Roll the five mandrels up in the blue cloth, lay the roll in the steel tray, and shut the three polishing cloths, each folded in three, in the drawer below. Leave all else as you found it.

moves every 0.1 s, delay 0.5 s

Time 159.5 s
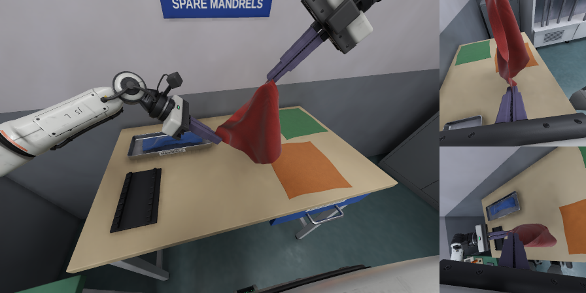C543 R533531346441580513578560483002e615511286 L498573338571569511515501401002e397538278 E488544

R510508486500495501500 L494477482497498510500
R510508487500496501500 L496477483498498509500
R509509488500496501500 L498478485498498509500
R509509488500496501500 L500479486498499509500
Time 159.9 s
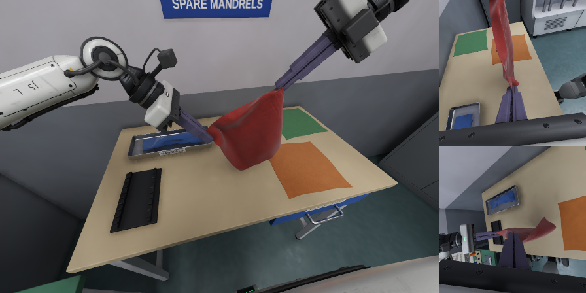C544 R537535339439579509578562489002e620514281 L491563328558581511518500402002e394527275 E488544

R509509489499497501500 L502481487498499508500
R507508490500497500500 L503483489498499507500
R506507491500497500500 L503485491498499506500
R506506493500498500500 L503487492499499505500
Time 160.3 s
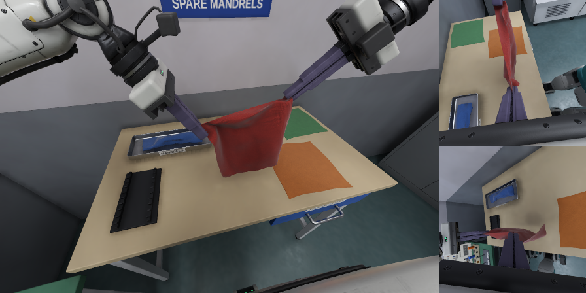C544 R541538334437578505578563494002e625519277 L490554322547588510521500402002e397515275 E488544

R505506495500499500500 L503489494499499504500
R504504497500499500500 L502494497
R502501499
L499500500
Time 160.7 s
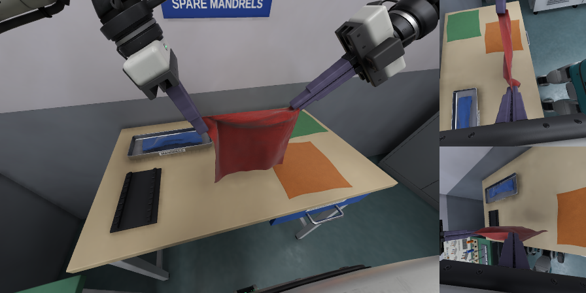C544 R544542329436577502577564497002e627522273 L491546317537593508522500402002e404507276 E488544

hold
hold
hold
hold
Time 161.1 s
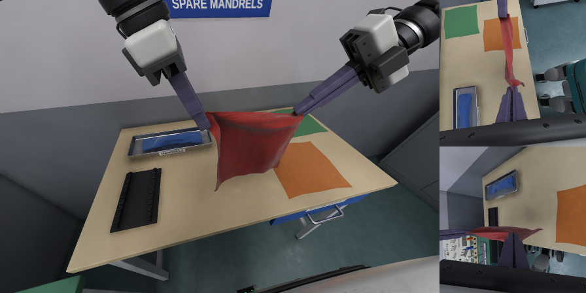C544 R545543327436577501577564498002e628524271 L492543315533594507523500403002e406504276 E488544

hold
hold
hold
hold
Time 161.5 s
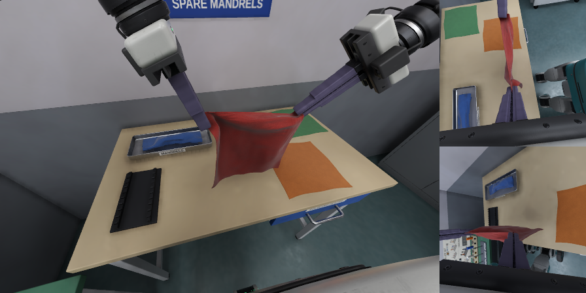C544 R545543327436577501577564498002e628524271 L492543315533594507523500403002e406504276 E488544

hold
hold
hold
hold
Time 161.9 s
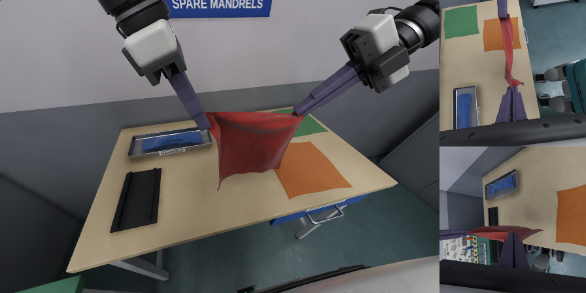C544 R545543327436577501577564498002e628524271 L492543315533594507523500403002e406504276 E488544

hold
hold
hold
hold
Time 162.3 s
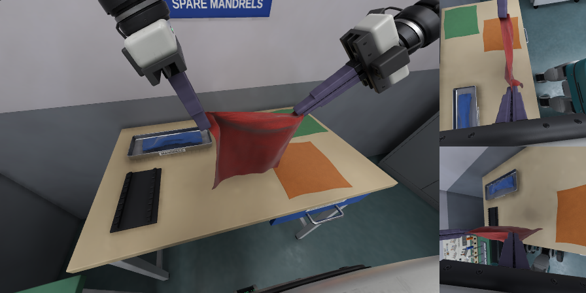C544 R545543327436577501577564498002e628524271 L492543315533594507523500403002e406504276 E488544

hold
hold
hold
hold
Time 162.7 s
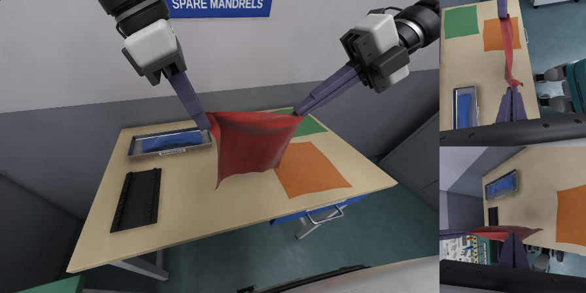C544 R545543327436577501577564498002e628524271 L492543315533594507523500403002e406504276 E488544

hold
hold
hold
hold
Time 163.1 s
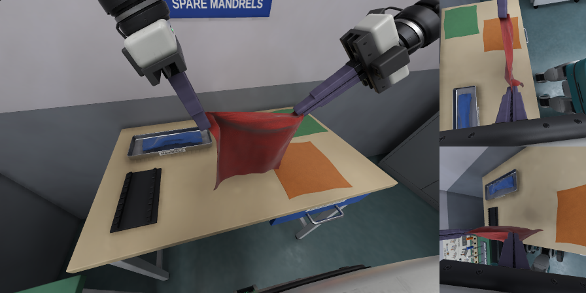C544 R545543327436577501577564498002e628524271 L492543315533594507523500403002e406504276 E488544

hold
hold
hold
hold
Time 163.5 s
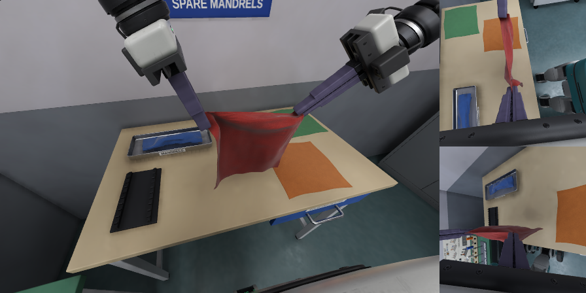C544 R545543327436577501577564498002e628524271 L492543315533594507523500403002e406504276 E488544

R503502492 L502502492500500504500
R505503483 L504503482499499508500
R507502479501501500500 L506503478498499509500
R506503479 L506503478498500509500
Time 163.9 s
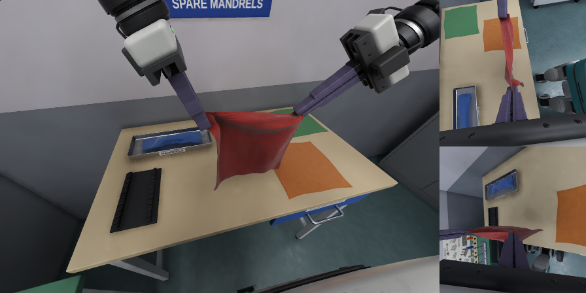C544 R545543327436577501577564498002e628524271 L492543315533594507523500403002e406504276 E488544

R505505480 L504505480498500508500
R505506480 L504506481498500506500
R505507480 L505507481498500506500
R504508481 L505508481498500507500
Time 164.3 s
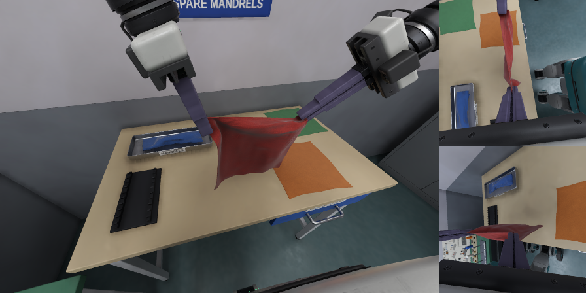C543 R547544320436577502577564498002e631526267 L494544307523597506524501403002e410500277 E488544

R504512485 L504513484498500507500
R502516490 L503517490498500506500
R500518499 L501518499499500504500
R499517507 L498517507499500502500
